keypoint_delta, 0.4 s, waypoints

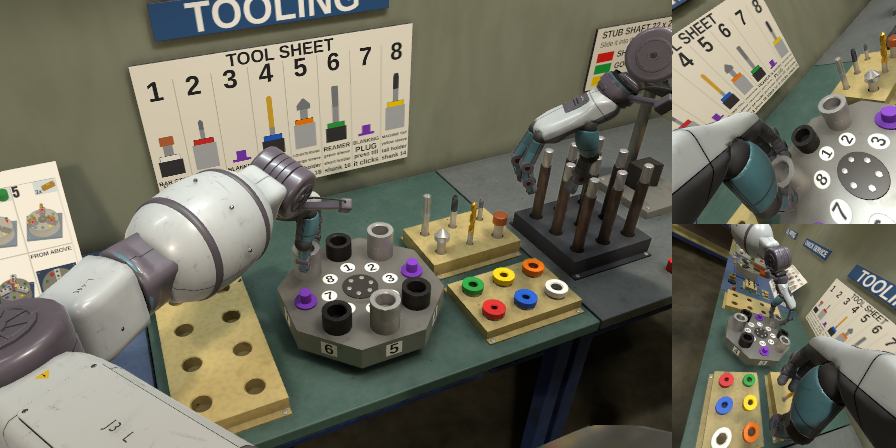R 358 522 855, 0 100 0, -98 0 20, 45, tips 22 25 153, 34 91 155, 9 91 154. L -80 648 838, -4 100 1, -6 1 -100, 41, tips 21 -28 153, 35 -90 154, 9 -90 155. Base. Camera 766, -2 57 82, 100 4 0

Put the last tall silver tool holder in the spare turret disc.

R501499500503501498495500500t500500500i500500500m500500500 L501505499499501497499500506t500502500i500499500m500499500 B500500500
